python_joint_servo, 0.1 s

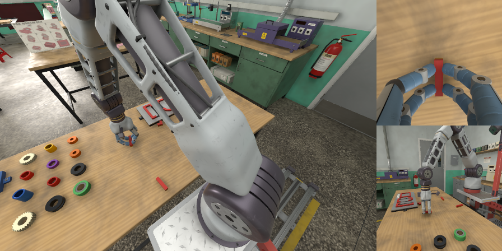R joints -16 39 112 0 30 -61, 770 144 30, -1 0 -100, 23 97 0, 8, tips 18 -12 147, 18 12 147, -18 11 146, -18 -13 146. Torso joints 423. Base. Head -36 47. Camera 270 143 574, 55 -40 -74, -59 -81 0
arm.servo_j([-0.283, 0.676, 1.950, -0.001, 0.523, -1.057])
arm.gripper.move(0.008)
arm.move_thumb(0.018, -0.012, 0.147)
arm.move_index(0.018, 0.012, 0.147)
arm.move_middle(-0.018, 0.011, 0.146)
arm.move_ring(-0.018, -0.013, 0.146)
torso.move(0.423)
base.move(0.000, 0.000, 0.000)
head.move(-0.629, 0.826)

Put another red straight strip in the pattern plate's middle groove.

arm.servo_j([-0.278, 0.629, 1.943, -0.001, 0.578, -1.063])
arm.gripper.move(0.000)
arm.move_thumb(0.018, 0.000, 0.141)
arm.move_index(0.018, -0.006, 0.138)
arm.move_middle(-0.018, -0.005, 0.138)
arm.move_ring(-0.018, 0.003, 0.139)
head.move(-0.627, 0.826)
